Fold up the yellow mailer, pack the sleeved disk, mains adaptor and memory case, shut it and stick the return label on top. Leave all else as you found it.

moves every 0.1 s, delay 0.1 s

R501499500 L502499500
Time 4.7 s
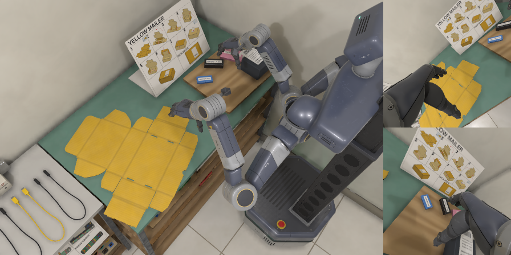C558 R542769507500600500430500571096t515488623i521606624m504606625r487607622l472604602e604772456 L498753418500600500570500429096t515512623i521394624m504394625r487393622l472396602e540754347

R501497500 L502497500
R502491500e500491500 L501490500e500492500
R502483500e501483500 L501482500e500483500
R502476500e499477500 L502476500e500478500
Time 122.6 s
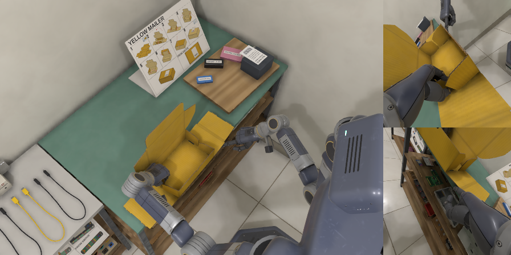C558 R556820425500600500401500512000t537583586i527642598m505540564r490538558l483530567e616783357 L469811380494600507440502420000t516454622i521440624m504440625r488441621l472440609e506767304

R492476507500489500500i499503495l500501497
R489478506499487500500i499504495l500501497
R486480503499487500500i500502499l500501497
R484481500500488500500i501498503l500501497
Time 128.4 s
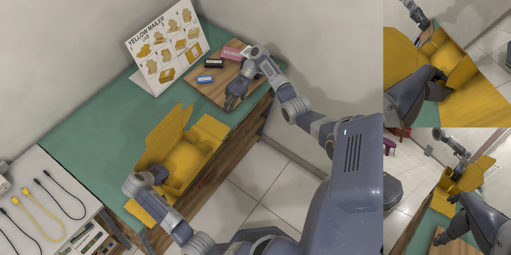C558 R548793464486598484435479427096t515487623i523606624m506606626r490540566l479539560e597748424 L469811380494600507440502420000t516454622i521440624m504441624r488441621l472440609e506767304

Rt511507502i498507497m498495500r500498496l500499496
Rt515510502i499505498m498488502r500499495
Rt514523503i501505498m498488501r500499495l500499496
Rt509527502i502505498m497491502r500499496
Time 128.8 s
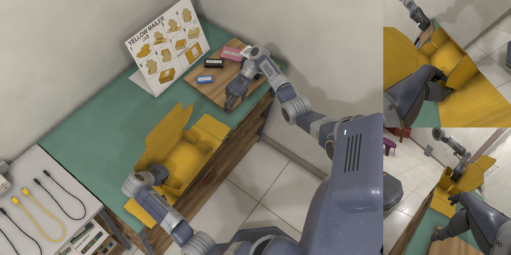C558 R548793464486598484435479427094t527495625i522611622m504598627r490538562l479538556e597748424 L469811380494600507440502420000t516454622i521440624m504441624r488441621l472440609e506767304

Rt507530499m499488500
Rt506530495i501505497m501488499
Rt505529493i500505498m502488499
Rt503528489i500505497m501488498
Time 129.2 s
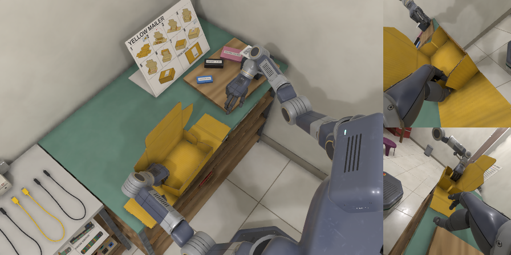C558 R548793464486598484435479427051t536533624i524614621m504584627r490537559l479537555e597748424 L469811380494600507440502420000t516454622i521440624m504441624r488441621l472440609e506767304

Rt501526486i500505497m501488497
Rt500525484i501505497m500489497
Rt498522482i501506496m500489496
Rt497519480i501506496m500489496
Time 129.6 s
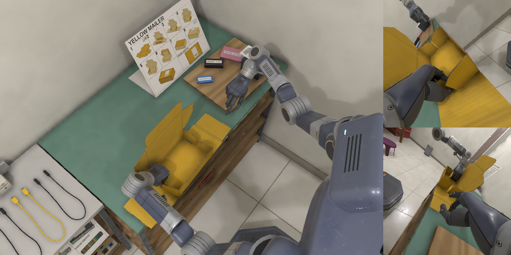C558 R548793464486598484435479427014t538566607i524621617m504569623r490537559l479537555e597748424 L469811380494600507440502420000t516454622i521440624m504441624r488441621l472440609e506767304

R498500500501501499500t497513483i500506496m500489496
R489505504506508492500t497507489i501507495m500490495
R479510509511517484500i500506495m500490494
R474511510513521481500t500501499i500505496m501491494
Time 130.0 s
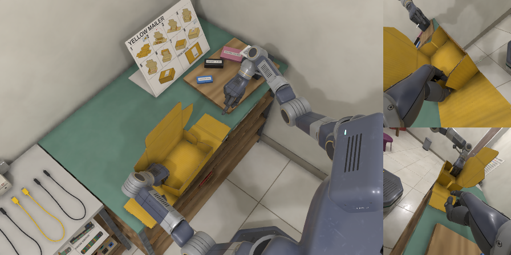C558 R545795466493599491428489432000t534582588i525630611m504555617r490537559l479538555e597749424 L469811380494600507440502420000t516454622i521440624m504441624r488441621l472440609e506767304

R474512511513521481500t502501499i500505495m501491493
R475513511513520482500i501506495m500492493
R478513510512518484500t501500499i501505495m499492493
R483515508509513488500i501505495m498493493
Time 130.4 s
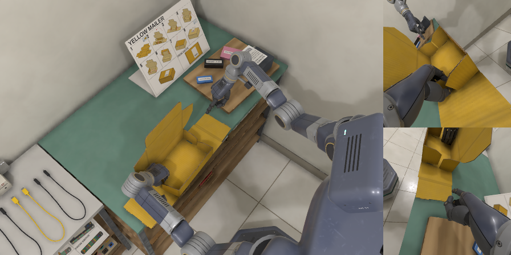C558 R535800471522597507412522458000t536583586i526637604m505544608r490537559l479538555e591751421 L469811380494600507440502420000t516454622i521440624m504441624r488441621l472440609e506767304

R490518505506508492500i500504496m500493492
R496518501503504496500i500504496m500493492
R501516498i500504496m501494492
R506510495i501503496m501494492
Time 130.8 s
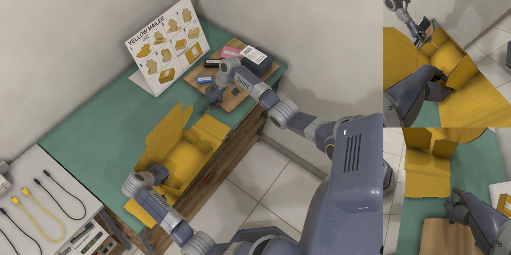C558 R532808473533594510411534470000t536583586i526641600m504534599r490537559l479538555e585748420 L469811380494600507440502420000t516454622i521440624m504441624r488441621l472440609e506767304

R509503493i501503496m501495492
R510500491i501503496m501495491
R511500491i501504496m500497493
R511500491m500499494
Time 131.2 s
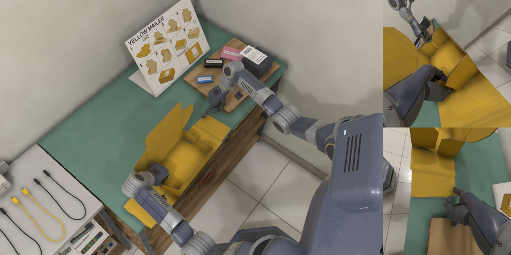C558 R536809470532594511411534470000t536583586i526642599m506528588r490537559l479538555e589754418 L469811380494600507440502420000t516454622i521440624m504441624r488441621l472440609e506767304

R511499491500500500500i501503496m500500496
R509492492500501502500i500500499m500501496
R509487492499502504500i500498502m500501497
R519493484498505508500m500501497
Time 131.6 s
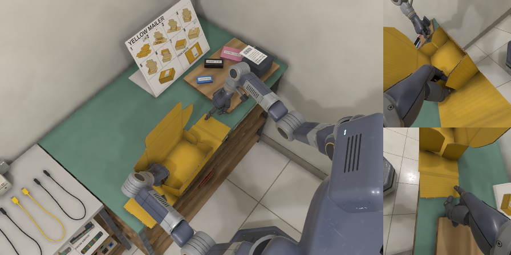C558 R540807467530595511410532471000t536583586i527645595m505528582r490537559l479538555e594759414 L469811380494600507440502420000t516454622i521440624m504441624r488441621l472440609e506767304

R530503475497508512500m500501497
R537510470497509515500m500501497
R540512468497509516500m500501497
R540513468497509516500m500502497
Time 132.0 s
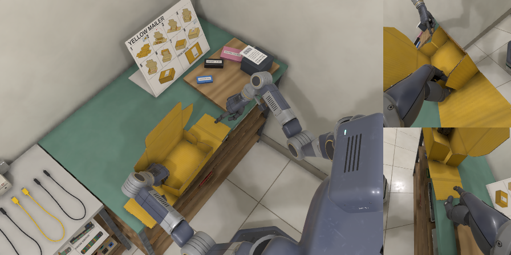C558 R553809456512599505403512481000t536583586i527643597m505529578r490537559l479538555e606772401 L469811380494600507440502420000t516454622i521440624m504441624r488441621l472440609e506767304

R539513468496509516500m500502497
R539513468496509516500m500502497
R536512470497508514500m500502497
R522507481498505508500m500502497
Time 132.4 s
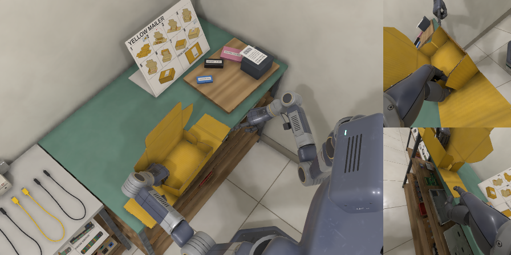C558 R570814442487599500401487495000t536583586i527643597m505532574r490537559l479538555e613782377 L469811380494600507440502420000t516454622i521440624m504441624r488441621l472440609e506767304

R507503494m500502497
R500501500m500502497
Rm500502497
R497498501500499499500m500502498
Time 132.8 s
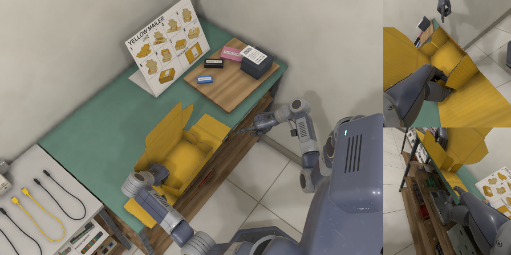C558 R573816439482598500402482498000t536583586i527643597m505535570r490537559l479538555e614783369 L469811380494600507440502420000t516454622i521440624m504441624r488441621l472440609e506766304

R484491511501497493500m500502498
R470485522502495485500m500502498
R464481527502494482500m500502498
R463480527503494482500m500502498e489484553
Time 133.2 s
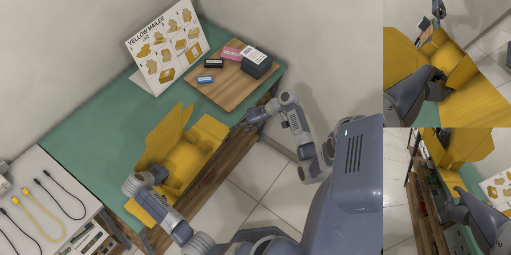C558 R565811446497600501400497492000t536583586i527643597m505537567r490537559l479538555e613781378 L469811380494600507440502420000t516454622i521440624m504441624r488441621l472440609e506766304

R463480526503495482500m500502498e484479553
R463481526503495483500m500502498
R463482526503494483500
R464484526503494484500
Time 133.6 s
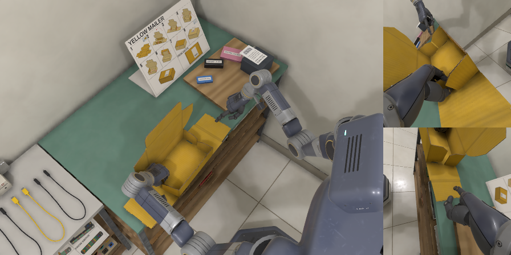C558 R550803458524597505404525484000t536583586i527643597m505540564r490537559l479538555e606772402 L469811380494600507440502420000t516454622i521440624m504441624r488441621l472440609e506767304

R464491525502495487500
R466500523502497491500
R474510518
R482517513501499499500
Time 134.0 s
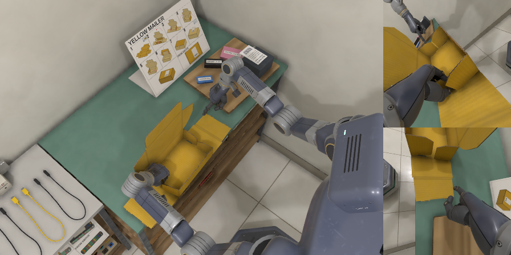C558 R536800469541591509412542479000t536583586i527643597m505540564r490537559l479538555e590755417 L469811380494600507440502420000t516454622i521440624m504441624r488441621l472440609e506767304

R491520507
R497519501
R503513497
R507505494
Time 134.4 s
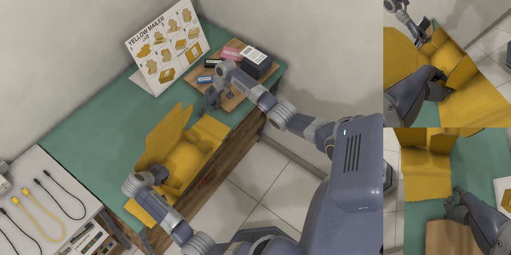C558 R532808471542590510412543478000t536583586i527643597m505540564r490537559l479538555e584749419 L469811380494600507440502420000t516454622i521440624m504441624r488441621l472440609e506767304

R510501492
R510500492i500499501
R510501492i501498502
R509501492i502498503
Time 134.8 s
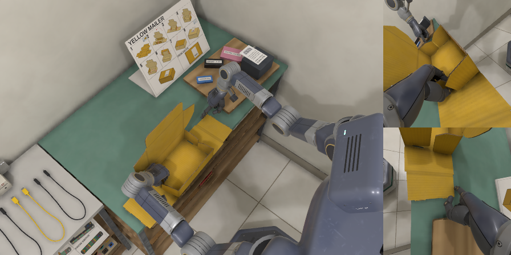C558 R536809469541591510412542479000t536583586i526644596m505540564r490537559l479538555e588755417 L469811380494600507440502420000t516454622i521441624m504441624r488441621l472440609e506767304

R509500493i503497504
R509500493i504497504
R506501495i505497504
Ri505498501
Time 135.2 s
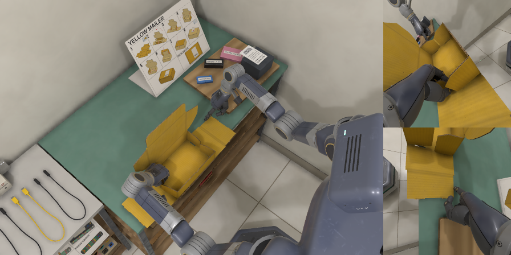C558 R540808466540591510411542479000t536583586i526643598m505540564r490537559l479538555e592759414 L469811380494600507440502420000t515454622i521441624m504441624r488441621l472440609e506767304

Ri506503496
Ri505503496
R500500498500500499500i503503496
R502492497500503501500i500503496
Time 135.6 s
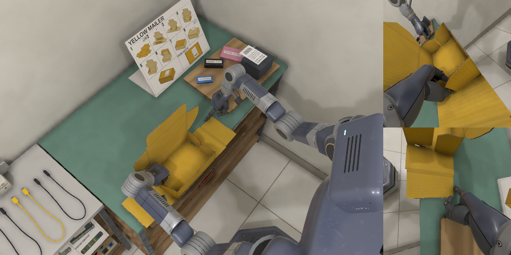C558 R540809466541591510412542479000t536583586i530645595m505540564r490537559l479538555e593759414 L469811380494600507440502420000t515454622i521441624m504441624r488441621l472440609e506767304

R505485495500507503500i497503495
R515487488499508507500
R527494479498506511500i498500500
R536499473498505515500i500501499
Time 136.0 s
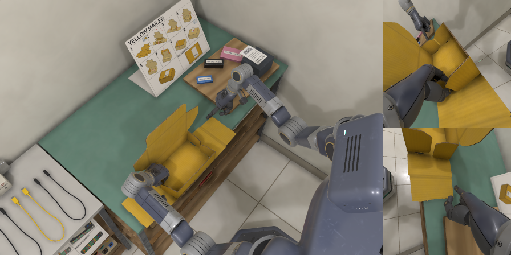C558 R545804462534594505407534487000t536583586i527647593m505540564r490537559l479538555e597764411 L469811380494600507440502420000t515454622i521441624m504441624r488441621l472440609e506767304

R539503469498505517500i500501499
R539508467498505517500i500500499
R537511467498505517500i500499501
R535516467499506518500i500498503
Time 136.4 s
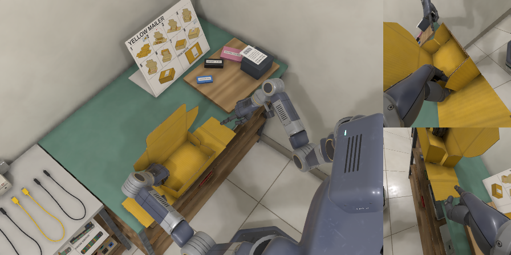C558 R561807448509600501401509494000t536583586i527646593m505540564r490537559l479538555e610778391 L469811380494600507440502420000t515454622i521441624m504441624r488441621l472440609e506767304

R532521468499507518500i500497503
R527525471499506516500
R521527477500505513500
R512530487500503508500
